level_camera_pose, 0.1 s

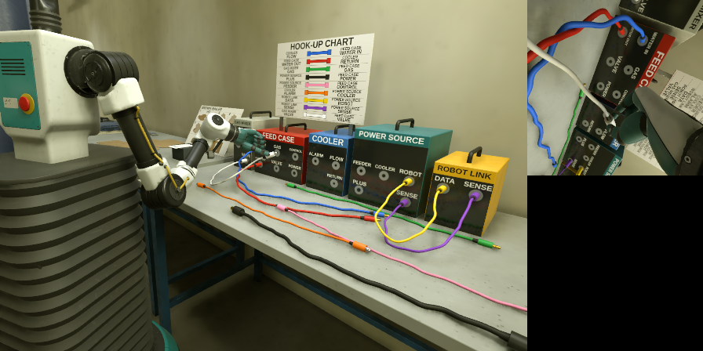R 19 229 1093, 89 38 -26, 23 14 96, 3, tips 15 34 124, 16 60 125, 6 45 62, -10 43 55, -22 42 51. Base. Camera 377, 1 28 96, 100 -3 0
R505557523589538474523514596003t500500500i500500500m500500500r500500500l500500500 B500500500

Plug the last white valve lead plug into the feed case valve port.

R502555529591539486507518598000t502515495i502484494m500500499l501499500
